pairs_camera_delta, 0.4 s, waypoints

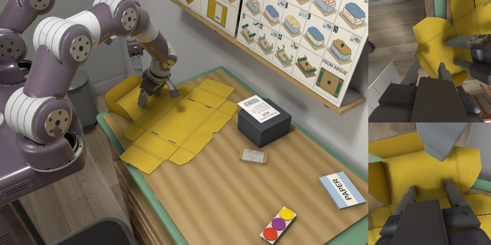R -122 -89 1289, -29 52 81, 59 -57 57, 76. L -167 -192 1307, 6 80 60, 22 57 -79, 49. Base. Camera 814, -6 -74 -67

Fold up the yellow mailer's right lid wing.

R: position x=-1 y=+6 z=+4 rotation rx=+0.0 ry=+0.0 rz=+0.1 grip=+1 | L: position x=+36 y=-17 z=+21 rotation rx=-1.0 ry=+13.7 rz=+11.2 grip=+16 | base forward=+0 left=+0 turn_left=+0.0
